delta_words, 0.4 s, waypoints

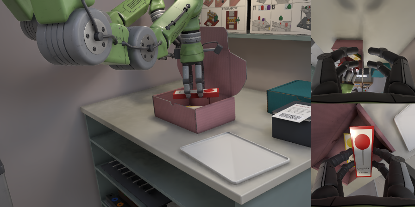R 89 288 1031, 0 100 -1, -20 -1 -98, 43, tips 19 -30 146, 18 29 146, -18 29 146, -18 -29 146. L 36 223 1284, 20 93 -31, 84 0 54, 20, tips 18 18 131, 18 -18 131, -18 -18 131, -18 18 131. Base. Camera 1273, -3 29 96, 99 12 0

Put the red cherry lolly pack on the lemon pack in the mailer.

R left 10 down 1 away 45 tipaway 1 cw 4 close 15t500508498i500487497m500487497r500513497 L up 1 tipaway 0 open 1t500500499i500500500m500500500r500500500 B500500500
